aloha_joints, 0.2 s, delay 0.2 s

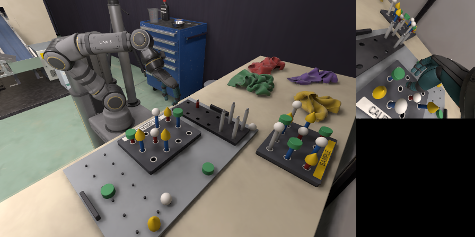R joints -70 -38 -34 118 -43 66 41, 374 78 162, -1 0 -100, 100 7 -1, 27, tips 13 20 105, 20 60 105, 6 60 105. Torso joints 431. Base. Camera 799 -297 514, -57 55 -61, 70 71 -1
[-1.229, -0.655, -0.590, 2.064, -0.752, 1.145, 0.723, 0.34, 0.013, 0.020, 0.105, 0.020, 0.060, 0.105, 0.006, 0.060, 0.105, 0.431, 0.000, 0.000, 0.000]

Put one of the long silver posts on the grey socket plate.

[-1.426, -0.090, -0.934, 1.674, -0.413, 0.965, 0.585, 0.34, 0.013, 0.019, 0.105, 0.020, 0.060, 0.105, 0.006, 0.060, 0.106, 0.431, 0.000, 0.000, 0.000]
